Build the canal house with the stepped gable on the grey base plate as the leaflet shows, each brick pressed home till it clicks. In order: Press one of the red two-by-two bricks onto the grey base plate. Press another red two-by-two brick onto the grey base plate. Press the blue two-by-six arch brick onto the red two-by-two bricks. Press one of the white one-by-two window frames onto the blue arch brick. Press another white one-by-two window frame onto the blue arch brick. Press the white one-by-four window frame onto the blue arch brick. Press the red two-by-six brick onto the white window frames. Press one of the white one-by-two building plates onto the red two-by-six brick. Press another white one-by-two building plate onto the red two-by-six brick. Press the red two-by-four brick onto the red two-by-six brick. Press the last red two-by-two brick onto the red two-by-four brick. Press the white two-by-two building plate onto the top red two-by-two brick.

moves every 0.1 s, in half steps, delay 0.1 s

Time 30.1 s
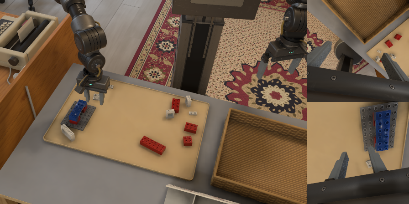C548 R468747469499600499402500518044e441655515 L616690457500600500404500472110e655594503

R628506507501482498500e551498443
R626504506500480500500e560494439
R626506506500480500500
R627506504500482500500
R627506504501482498500
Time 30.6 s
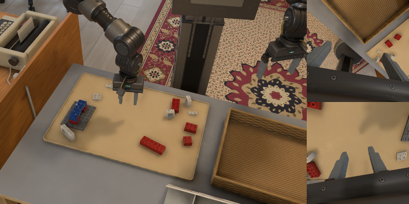C548 R500748470499600500400499502044e457656500 L616690457500600500404500472110e655594503

R628504507501482498500
R623504507501482498500
R614512506500482500500e592502451
R600522503500484500500e585508459
R563530502e556512475
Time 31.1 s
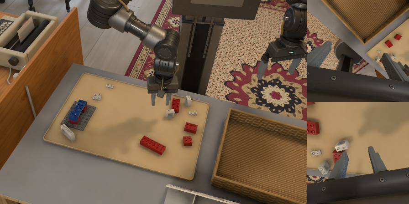C548 R530750472499600500401499486044e480658486 L616690457500600500404500472110e655594503

R530532500498496499500
R506524501
hold
hold
hold
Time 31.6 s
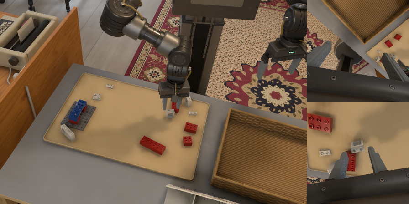C548 R536755472500600500401500484044e483661485 L616690457500600500404500472110e655594503

hold
R500516500
R500532500
R500546500502502501500
R500548500
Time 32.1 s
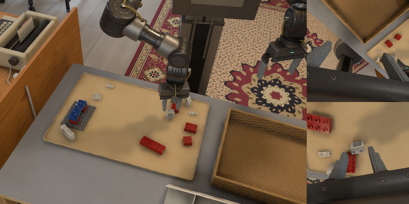C548 R537758472500600500401500484044e484665485 L616690457500600500404500472110e655594503

R500540500
R502528501
hold
R499506502
hold
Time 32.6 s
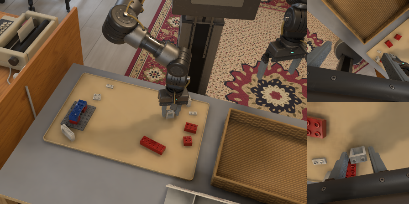C548 R537765472499600500401499484044e485669485 L616690457500600500404500472110e655594503

R500502500498500499474
hold
hold
hold
hold
